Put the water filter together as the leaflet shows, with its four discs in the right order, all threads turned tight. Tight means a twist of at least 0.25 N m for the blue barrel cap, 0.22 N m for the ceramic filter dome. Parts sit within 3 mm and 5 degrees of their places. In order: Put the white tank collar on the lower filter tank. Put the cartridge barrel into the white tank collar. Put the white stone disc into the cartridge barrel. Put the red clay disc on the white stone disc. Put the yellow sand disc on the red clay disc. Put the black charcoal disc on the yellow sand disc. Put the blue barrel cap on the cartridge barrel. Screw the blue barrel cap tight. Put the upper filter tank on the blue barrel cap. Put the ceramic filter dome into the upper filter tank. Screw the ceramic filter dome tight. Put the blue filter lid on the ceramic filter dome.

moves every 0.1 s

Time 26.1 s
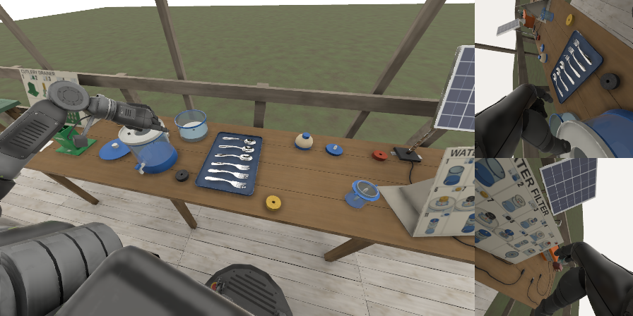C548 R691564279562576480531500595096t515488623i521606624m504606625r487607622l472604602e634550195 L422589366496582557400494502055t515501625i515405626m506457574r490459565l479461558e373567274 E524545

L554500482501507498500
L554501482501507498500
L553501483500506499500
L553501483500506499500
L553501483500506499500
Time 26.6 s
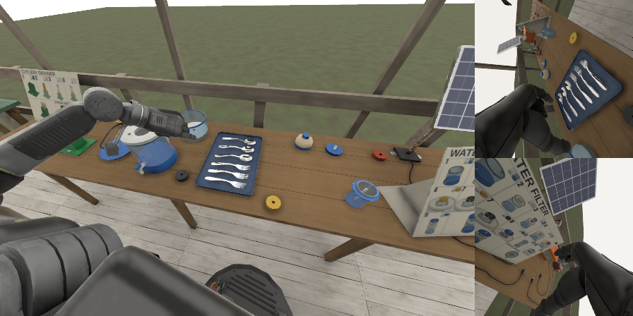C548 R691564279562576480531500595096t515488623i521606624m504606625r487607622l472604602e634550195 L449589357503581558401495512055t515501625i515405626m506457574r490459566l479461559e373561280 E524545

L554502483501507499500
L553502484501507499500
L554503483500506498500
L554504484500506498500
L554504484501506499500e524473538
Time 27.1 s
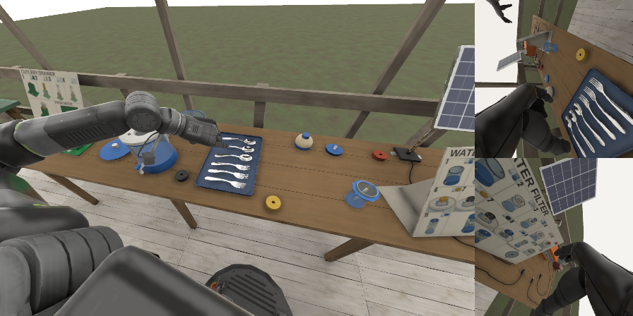C548 R691564279562576480531500595096t515488623i521606624m504606625r487607622l472604602e634550195 L480591348512581558403497524055t515501625i515405626m506457574r490459566l479461559e380551295 E524545

L553505484501507499500e529469539
L553504484501507498500
L553506485501506499500
L553506485501506499500
L553507485500506499500
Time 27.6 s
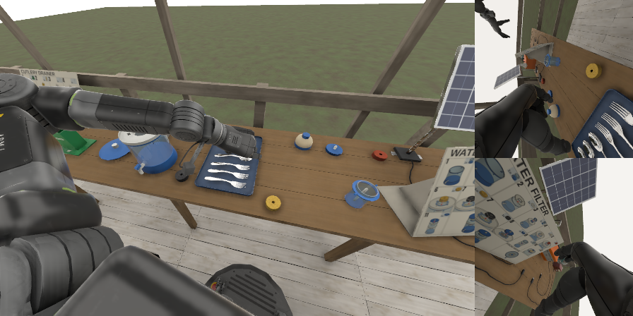C548 R691564279562576480531500595096t515488623i521606624m504606625r487607622l472604602e633550195 L507594340519580557406497535055t515501625i515405626m506457574r490459566l479461559e398537316 E524545

L553507485500506498500
L553507486501506498500
L553507486501506498500e553501527
L552508486501506499500e555503523
L552508486501506499500e554505518
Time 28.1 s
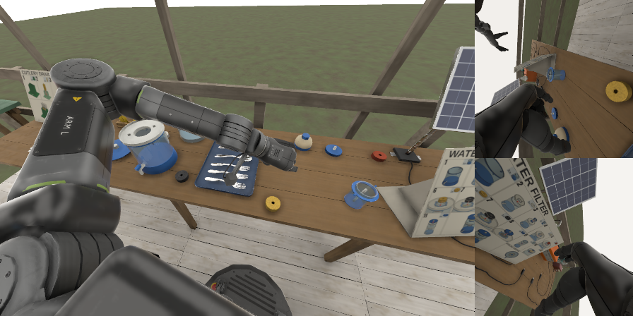C547 R691565279561576480531500595096t515488623i521606624m504606625r487607622l472604602e633550195 L535599332526580555410498545055t515501625i515405626m506457574r490459566l479461559e426537331 E524545

L552509487501506499500e555507514
L552507488501506498500
L552507487501506498500
L551508486501506499500
L552508486501506499500
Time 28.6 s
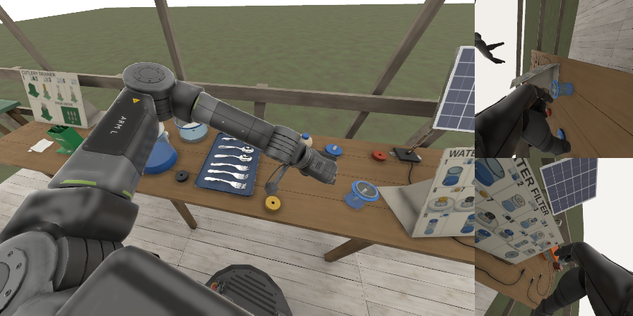C547 R691565279561576480531500595096t515488623i521606624m504606625r487607622l472604602e633550195 L563604325532579553416499554055t515501625i515405626m506457574r490459566l479461559e453540336 E524545

L553507486501506498500
L552507486501506498500e552505491
L552507486501506498500
L552508487501506499500
L551507488501506499500
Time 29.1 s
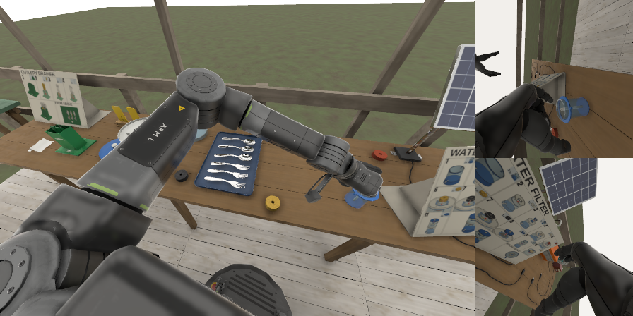C548 R690564279561576480531500595096t515488623i521606624m504606625r487607622l472604602e633550195 L590608318539578549422500562055t515501625i515405626m506457574r490459566l479461559e479542331 E524545

L545509492501505499500e540513482
L536512498501504498500e531525486
L524515505e519530491
L514516510e511529494
L506510508e505520497
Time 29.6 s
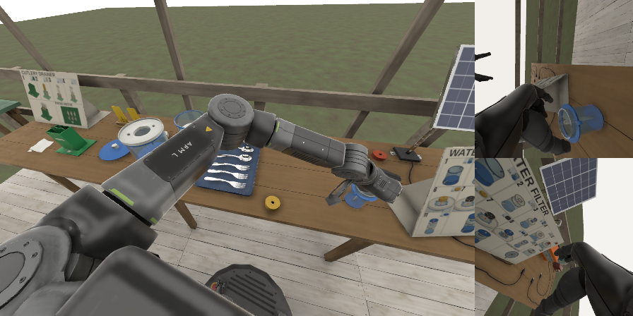C548 R690565279561576480531500595096t515488623i521606624m504606625r487607622l472604602e633550195 L605616318542577548425500566055t515501625i515405626m506457574r490459566l479461559e493553325 E524545

hold
hold
hold
hold
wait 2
L497499500
